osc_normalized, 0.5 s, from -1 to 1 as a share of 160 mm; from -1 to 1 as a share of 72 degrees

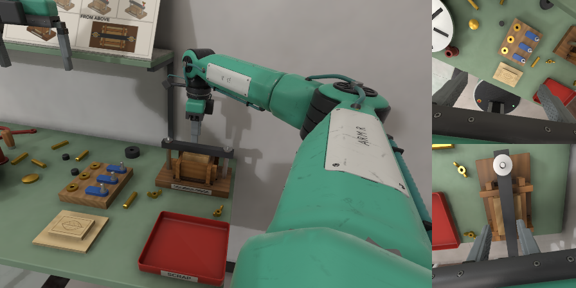R 717 -311 181, 0 0 -100, 97 -25 0, 40. L 683 46 374, 0 0 -100, 0 -100 0, 110. Camera 119 -240 503, 84 -19 -50, -17 -98 10

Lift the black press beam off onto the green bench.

[0.019, -0.038, -0.103, -0.003, -0.001, -0.029, 0.28, 0.000, -0.003, 0.000, 0.000, 0.000, 0.000, -1.00]
